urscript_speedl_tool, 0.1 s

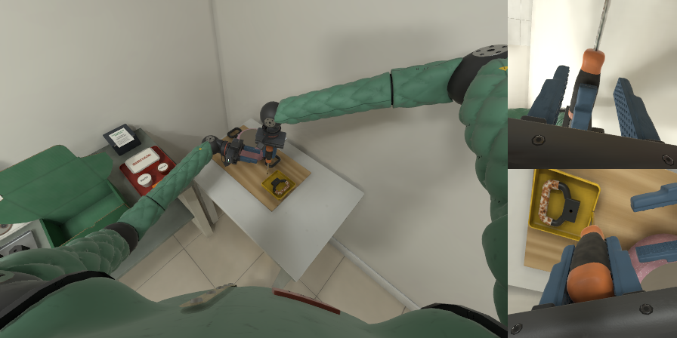R 65 679 570, 0 100 0, -97 0 26, 29. L 10 710 584, 96 6 -26, 26 -1 97, 46. Base. Head 5 53. Camera 1662, 0 81 59, 100 0 0

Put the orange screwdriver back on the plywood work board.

speedl(in_tool([-0.004, -0.001, 0.003, 0.00, 0.00, 0.00]), a=5) # right
rq_move(255) # right
speedl(in_tool([0.002, -0.001, 0.096, 0.00, 0.00, 0.00]), a=5) # left
rq_move(149) # left
set_base([0.000, 0.000, 0.00])
set_head([0.00, 0.00])
